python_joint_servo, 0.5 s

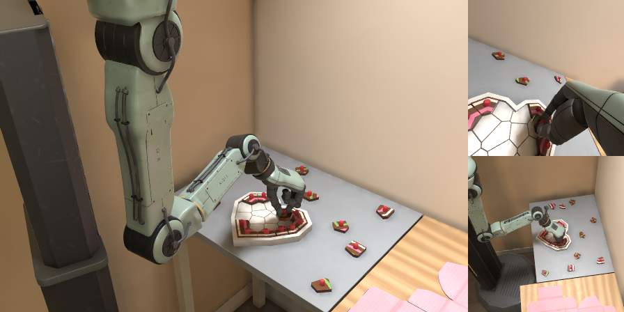R joints -31 -11 113 -24 -75 42, 463 150 869, 0 0 -100, 98 -19 0, 1, tips 19 42 148, 22 69 150, 8 54 76, -13 52 67. Torso joints 756. Camera -115 -803 1719, 35 78 -52, 90 -43 -4
arm.servo_j([-0.536, -0.189, 1.975, -0.424, -1.302, 0.737])
arm.gripper.move(0.001)
arm.move_thumb(0.019, 0.042, 0.148)
arm.move_index(0.022, 0.069, 0.150)
arm.move_middle(0.008, 0.054, 0.076)
arm.move_ring(-0.013, 0.052, 0.067)
torso.move(0.756)

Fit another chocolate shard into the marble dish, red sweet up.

arm.servo_j([-0.540, -0.187, 1.911, -0.451, -1.256, 0.792])
arm.gripper.move(0.000)
arm.move_thumb(0.021, 0.051, 0.146)
arm.move_index(0.023, 0.058, 0.147)
arm.move_middle(0.008, 0.054, 0.077)
arm.move_ring(-0.013, 0.052, 0.068)
